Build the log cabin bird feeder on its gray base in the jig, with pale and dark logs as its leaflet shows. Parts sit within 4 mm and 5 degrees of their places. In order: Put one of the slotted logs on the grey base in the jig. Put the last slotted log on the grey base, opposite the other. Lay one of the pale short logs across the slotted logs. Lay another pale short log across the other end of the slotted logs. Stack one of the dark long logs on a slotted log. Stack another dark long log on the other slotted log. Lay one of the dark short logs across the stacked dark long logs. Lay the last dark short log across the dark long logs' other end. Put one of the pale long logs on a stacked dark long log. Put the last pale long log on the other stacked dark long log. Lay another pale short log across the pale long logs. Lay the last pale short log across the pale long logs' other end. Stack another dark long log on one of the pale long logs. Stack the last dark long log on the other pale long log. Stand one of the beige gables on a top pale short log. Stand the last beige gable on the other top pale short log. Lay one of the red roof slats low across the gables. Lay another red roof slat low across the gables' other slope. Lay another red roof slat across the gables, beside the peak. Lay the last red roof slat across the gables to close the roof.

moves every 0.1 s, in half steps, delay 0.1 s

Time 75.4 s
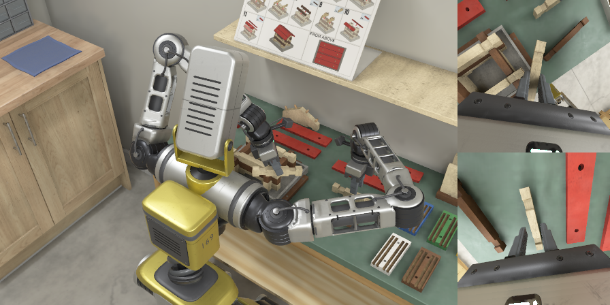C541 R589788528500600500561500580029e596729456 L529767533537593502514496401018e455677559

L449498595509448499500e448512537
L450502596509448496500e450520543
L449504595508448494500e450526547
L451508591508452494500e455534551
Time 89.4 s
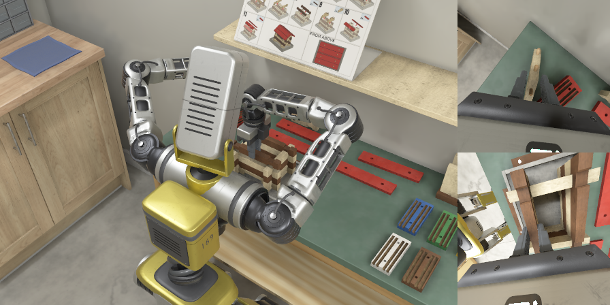C541 R512770551500600500563500578018e567705506 L491784654511588545597500475029e421722598

R500512500 L500524500
R500508500 L500516500
R500506500
L500502500
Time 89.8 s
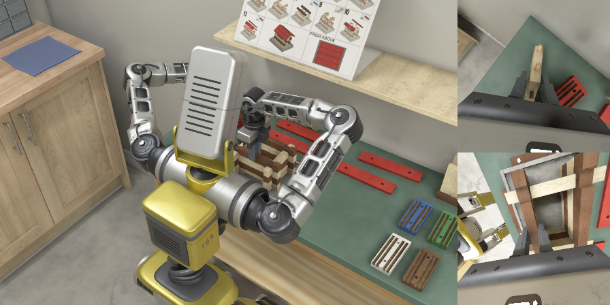C541 R512772551500600500563500578018e567707506 L491789654511588545597500475029e421725598

hold
hold
R500500500500500500511 L500500500500500500472
hold
hold
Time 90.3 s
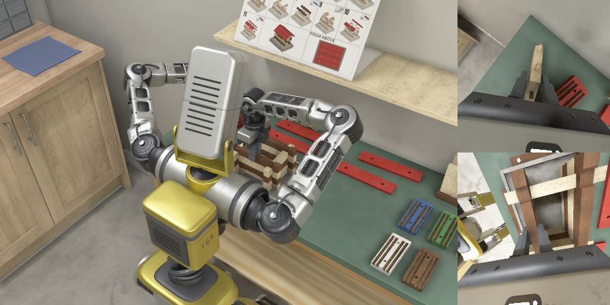C541 R512772551500600500563500578028e567707506 L491789654511588545597500475029e421725598

hold
R500496500 L500496500
R500482500 L499480498
R502468499 L501462494500502500500
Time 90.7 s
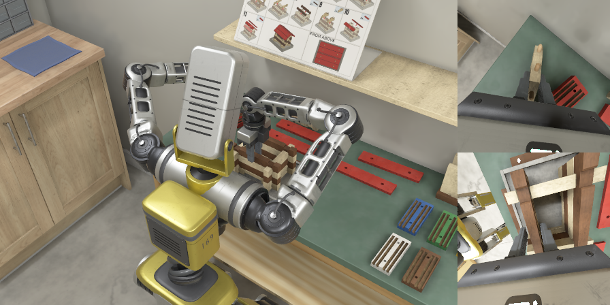C541 R512772551500600500563500578029e567707506 L491788654511588545597500475018e421725598

R513466494499500498500 L505450477500504500500
R528472488495502496500 L509446457500506500500
R555478478491504491500 L513450435501510502500
R578484472487504489500 L517456417500514503500
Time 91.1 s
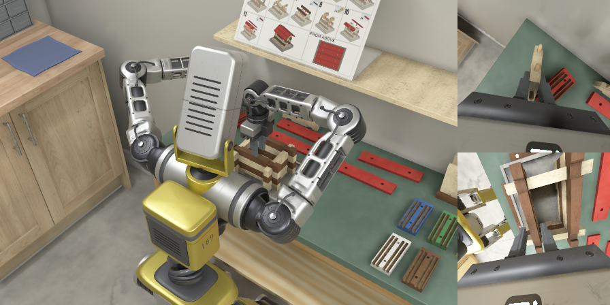C541 R517765549502600497563501577029e568704504 L492777647513588545596500472018e418722597

R594492470485502489500 L520458407498516501500
R601500477486502488504 L520460403498516501500e492474489
R604514488488502486500 L520462403500514503500e499470488
R602526499489500488511e523514481 L520462403498514504500e506472491
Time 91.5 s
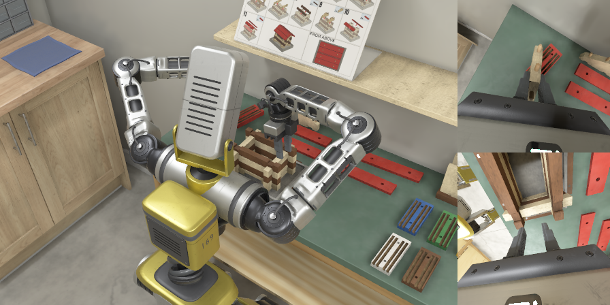C541 R537764544511599487565503576033e576705495 L496768626517588544592502461018e415717595

R599534508490498490500 L520462403497516502500e509472491
R598538514492498489510 L520462403498516501500e513470491
R598540517496496491500 L520464400498516501500e517468490
R596540518499496491510 L522466399497516500500e524464488
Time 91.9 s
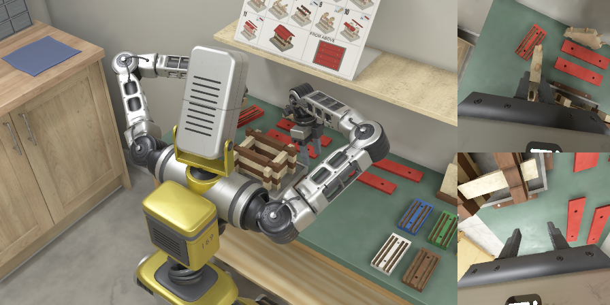C541 R559772545518596480565503576054e581709492 L500760605521589541587503450018e417711592

R597536520500496493500 L523470401499514498500
R597532522501496494511 L523478401499514498500
R599526523502496496500 L523488408499512498500
R599520523502496499500 L521494419499510496500
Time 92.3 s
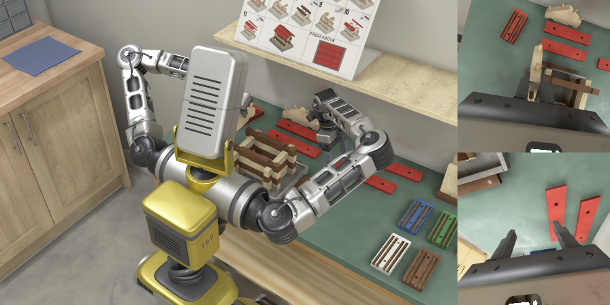C541 R581779550523595480562501578075e584715491 L504754583526589538581502441018e423703590

R599514526503496500500 L517506441499508496500
R599512526504496502500 L511514463499506498500
R599512526504496502500 L506512484
R599514526504496502500 L502504496
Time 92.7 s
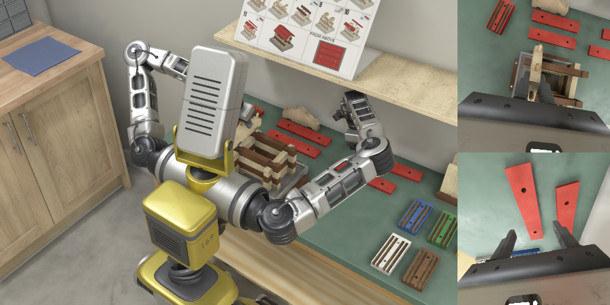C541 R603782554522596482560501580075e586721492 L507756572529588537578500437018e429699588

R591520524504496502500
R580524519503496500500
R556526514
R532526511
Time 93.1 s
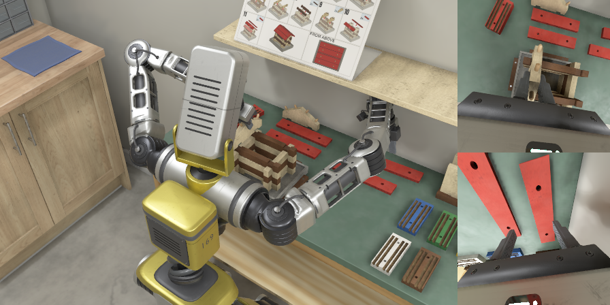C541 R622787558521597484559501581075e583729499 L507756572529588536578500437018e430699588

R513516508502498499500
hold
hold
hold
hold
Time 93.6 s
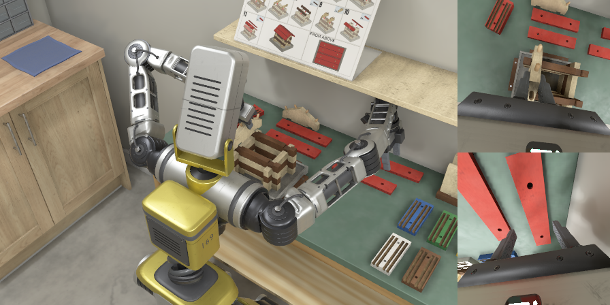C541 R625790559521597485558500582075e581732503 L507756572529588536578500437018e430699588

L499504498
L499510498e502496496
L499514498
L500516500
L500516500
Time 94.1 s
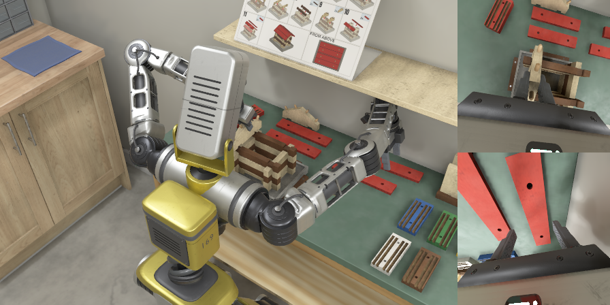C541 R625790559521597485558500582075e581732503 L507758572529588537578500437018e430699588

L500514500
L500512500
L500510500
hold
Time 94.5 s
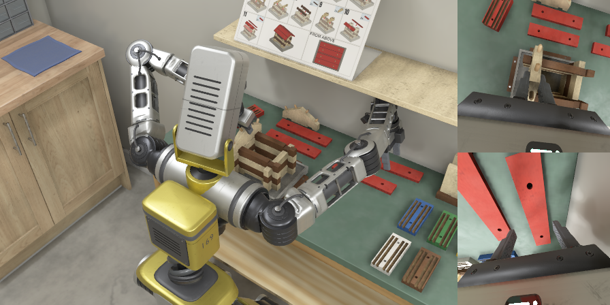C541 R625790559521597485558500582075e581732503 L507761572529588536578500437018e431700589

hold
L500502500500500500511
hold
hold
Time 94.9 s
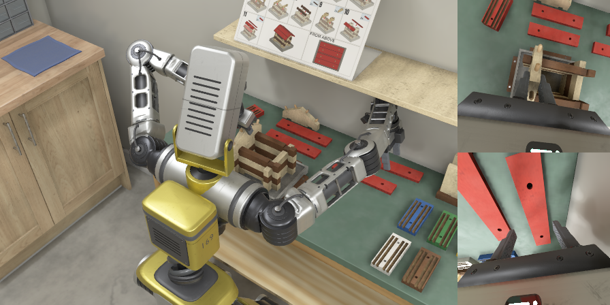C541 R625790559521597485558500582075e581732503 L507761572529588536578500437029e431700589

hold
L500490500
L500470500
L503452505
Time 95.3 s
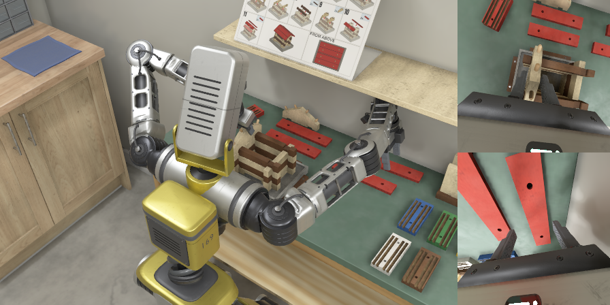C541 R625790559521597485558500582075e581732503 L507760572529588536578500437029e431700589

L509444513502498499500
L520454525504498495500
L533472540507500493500
L545498554507500490500e512508506
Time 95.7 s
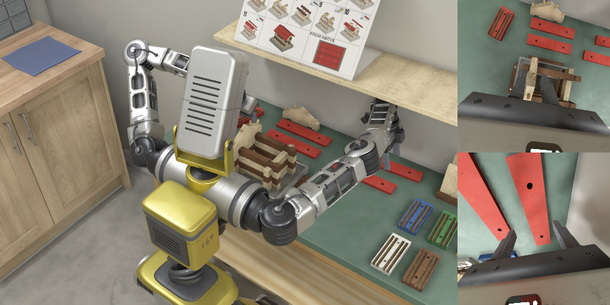C541 R625790559521597485558500582075e581732503 L511749576531587538578499438029e429698588

L554528562507498490500e521516512
L556548566507498490512e530526518
L559558566507500490500e535532522
L563552568507500490526e541532520
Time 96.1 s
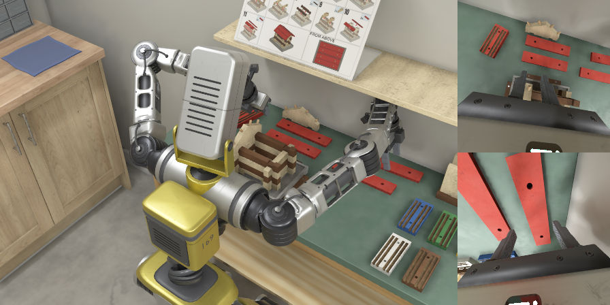C541 R625790559521597485558500582075e581732503 L522756589537582543579497438040e434701590

L569540574507500493500e546528514
L573528576508500494515e551526510
L574522577509502496500e556526507
L574522577508502497504e558528503
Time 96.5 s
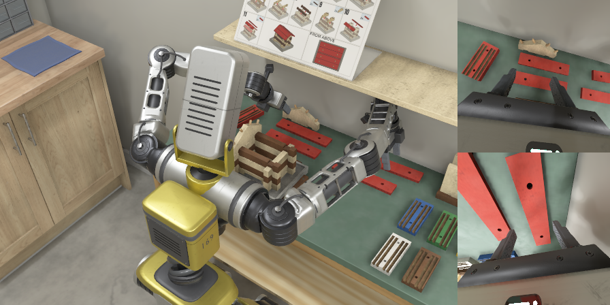C541 R625790559521597485558500582075e581732503 L538764605540578548579497438070e444708593

L573526576506502498500e563530499
L571530572
L566534566503500500500
L553536551501500502500
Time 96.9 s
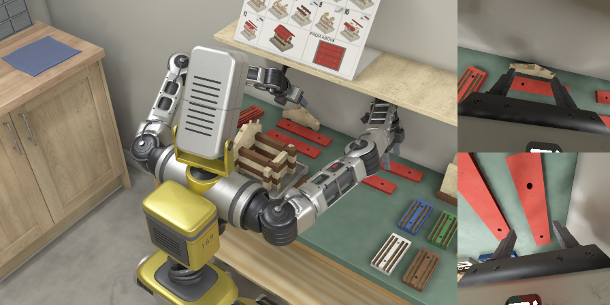C541 R625790559521597485558500582075e581732503 L553770622541576550578499437074e458714593

L534536530
L518526515500502500500
L506512505
hold
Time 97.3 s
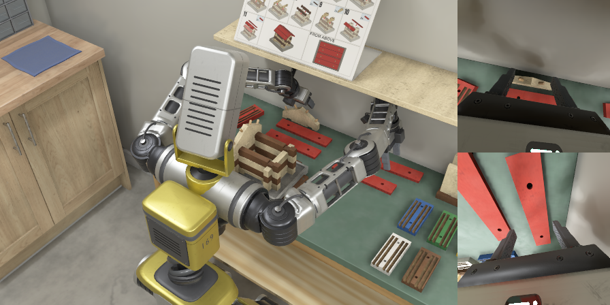C541 R625790559521597485558500582075e581732503 L560776628540577550578500437074e467722592

hold
hold
L498508501
L498514501
L498522501
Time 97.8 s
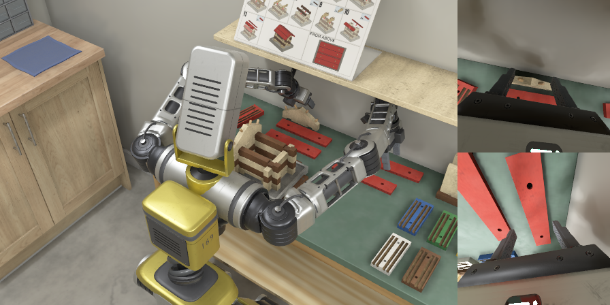C541 R625790559521597485558500582075e581732503 L560777628541577550578500437074e467722592

L500524500
L500524500
L500520500
L500516500
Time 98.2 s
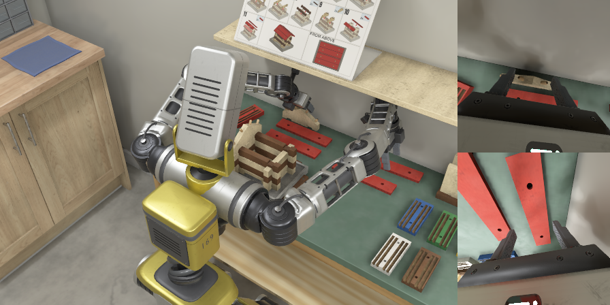C541 R625790559521597485558500582075e581732503 L560782628541577550578500437074e467724593

L500512500
hold
hold
hold
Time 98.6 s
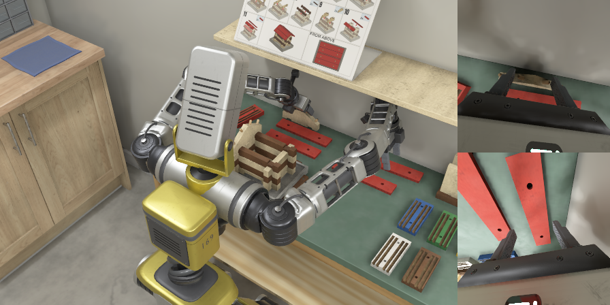C541 R625790559521597485558500582075e581732503 L560784628541577550578500437074e468726593

L500500500500500500460
L500500500500500500460
L500500500500500500460
L500500500500500500490
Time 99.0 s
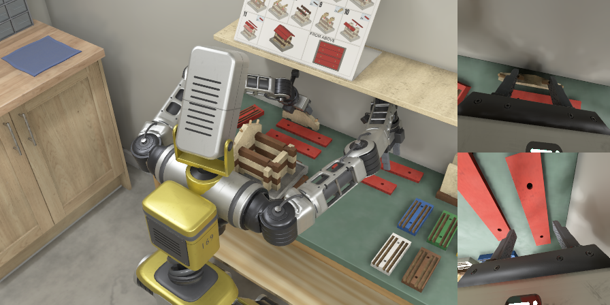C541 R625790559521597485558500582075e581732503 L560784628541577550578500437061e468726593

L499488498500500500490
L499470496500500500490
L494452485500506497500
L486442463503514493500
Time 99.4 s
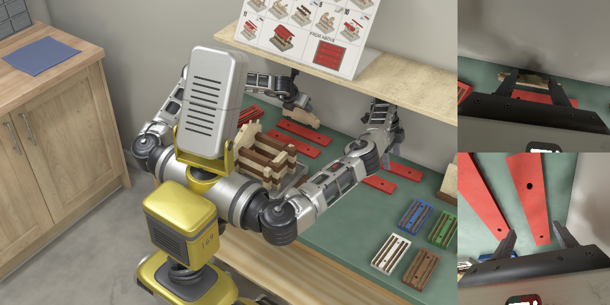C541 R625790559521597485558500582075e581732503 L559780627541577549577500436061e467724593

L476440441505520489500e438458509
L469446421507526485500e425460509
L466452411507530483500e421472509
L465456405506532481500e421484509
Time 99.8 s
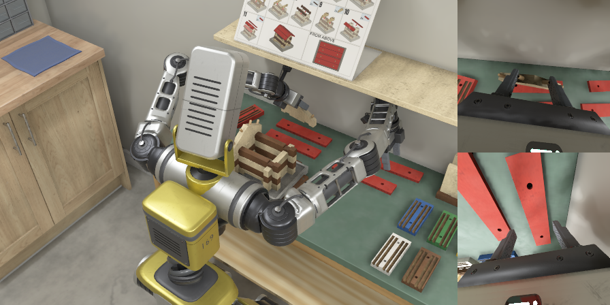C541 R625790559521597485558500582075e581733503 L554768613556570545565496424061e455716595

L466458404505534479500e426490506
L468458403505536482500e431494502
L469454404502540489500e439492497
L473452406499544496500e448484493
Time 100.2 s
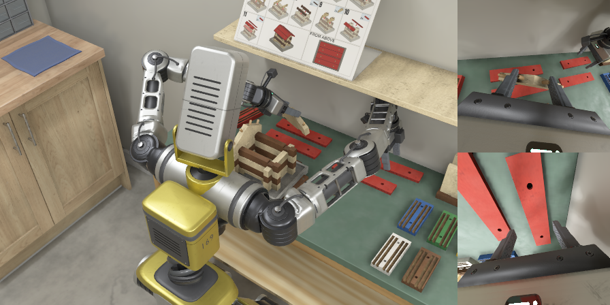C541 R625790559521597485558500582075e581733503 L546758592575559530542492410061e438713596

L478456413498546504500e460478489
L482464422500546510500e476478487
L485474430502548513500
L485484437504548517500
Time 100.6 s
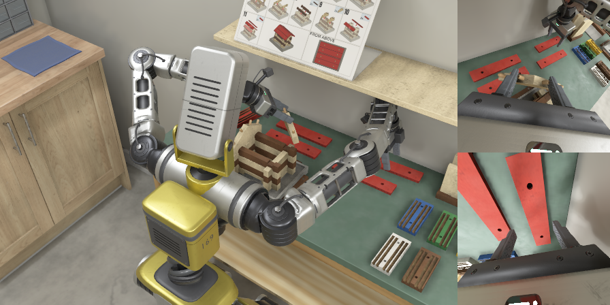C541 R625790559521597485558500582075e581733503 L541749574578562503510493401061e430709594

L485492444507546517500
L485498447510546515500
L486502449509548513500
L485502452507548510500
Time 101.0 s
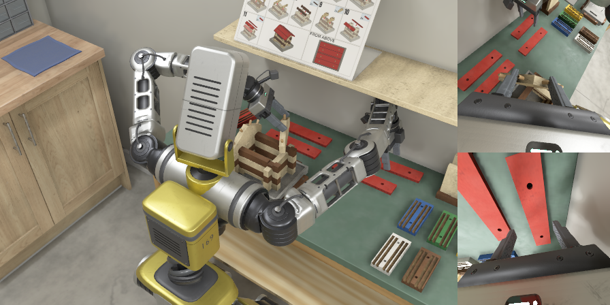C541 R625790559521597485558500582075e581732503 L537748562567572482475499403061e431710595

L485504452506546508500
L485504454503544505500
L488508462502536503500
L493512476501524502500
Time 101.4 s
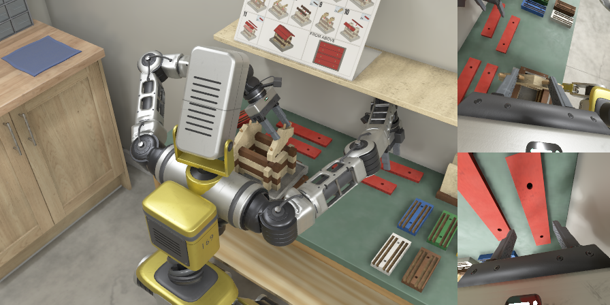C541 R625790559521597485558500582075e581732503 L534749552554576464444500417061e436714596

L497512485500514500500
hold
hold
hold
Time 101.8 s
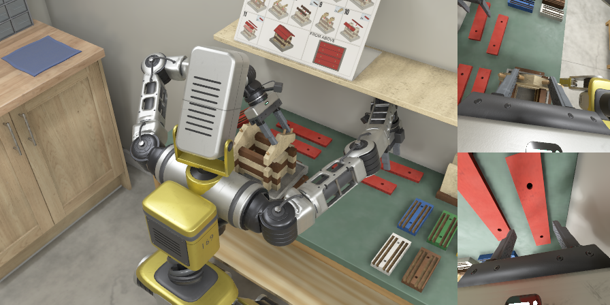C541 R625790559521597485558500582075e581732503 L533751549550576460437500422061e439716597

R501504502 L500506503
R501508502 L500512503500500503500
R501514502 L501516502e503500500
R500518500 L500518500e500498500
R500520500 L499516498
